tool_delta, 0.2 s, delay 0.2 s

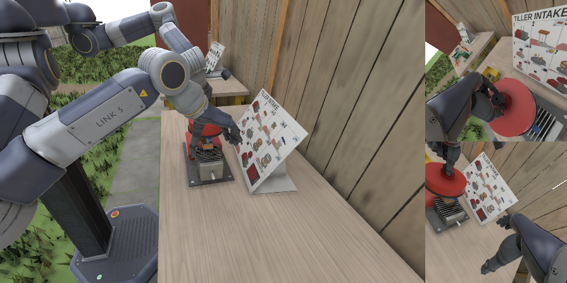R 2 286 406, 0 100 1, 80 0 60, 96, tips 15 -12 123, 21 106 124, 4 107 126, -13 107 122, -28 105 102. L -22 326 710, 0 100 0, -20 0 -98, 19, tips 15 -23 124, 15 -70 125, 7 -44 74, -10 -40 66, -21 -39 60. Base. Camera 606, 1 56 83, 100 -1 0

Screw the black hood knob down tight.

R502500499t501500500i500500501m500501499r500500500l500500500 L499500499500500605482t500484497i502516496m500500497r500500497l500500497 B500500500
